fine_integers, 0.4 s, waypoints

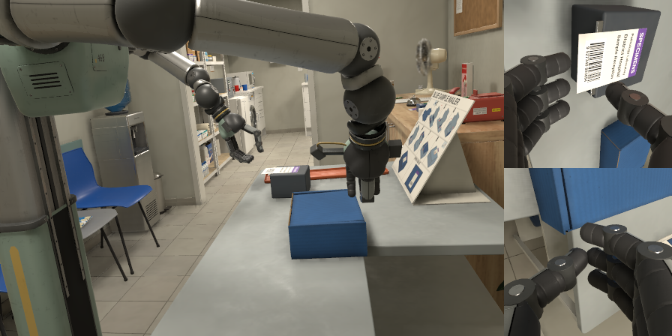R 654 -179 144, 5 58 -81, 8 81 58, 0, tips 0 -9 145, 23 3 146, 0 6 147, -23 6 146. L 414 365 135, 56 -10 -82, 81 -16 57, 29, tips 0 24 144, 23 -23 147, 0 -23 147, -23 -23 147. Base. Camera 500 -980 393, -7 97 -22, 99 5 -10
65375,-17906,14357,1367,29631,9541,0,0,-886,14505,2303,333,14609,0,580,14723,-2303,577,14624,41353,36454,13533,20307,16723,5302,2943,0,2430,14447,2303,-2283,14672,0,-2283,14657,-2303,-2273,14659,0,0,0

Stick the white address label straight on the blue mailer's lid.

65342,-17910,14377,1359,29624,9543,0,0,-531,14337,2303,217,14575,0,270,14543,-2303,532,14553,42540,35873,11743,20305,16721,5305,2949,0,2394,14444,2303,-2287,14667,0,-2288,14652,-2303,-2205,14594,4,5,-3
